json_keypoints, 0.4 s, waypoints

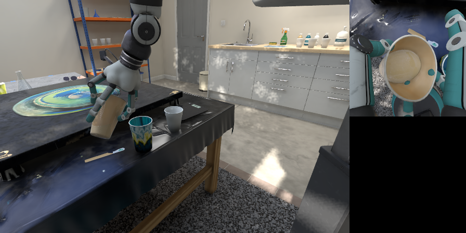R 462 -356 226, 52 -8 -85, -85 -6 -52, 80, tips 0 -48 146, 89 -29 145, 28 39 146, -27 40 146, -89 -29 145. Camera 271 168 433, -1 -90 -43, -100 2 -3
{"arm": {"points": [399.7, -346.2, 328.1, 505.0, -352.7, 252.1, 419.4, -359.0, 200.2], "thumb": [0.0, -47.9, 145.8], "index": [89.4, -28.7, 145.5], "middle": [28.0, 39.1, 145.9], "ring": [-27.5, 39.8, 146.3], "little": [-88.7, -29.3, 145.2]}}

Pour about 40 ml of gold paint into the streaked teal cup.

{"arm": {"points": [377.6, -377.9, 329.9, 470.6, -393.5, 244.3, 397.0, -376.8, 204.0], "thumb": [0.0, -24.2, 138.6], "index": [89.1, -28.5, 145.6], "middle": [15.2, 20.9, 140.2], "ring": [-14.9, 20.4, 139.9], "little": [-89.1, -29.2, 144.9]}}
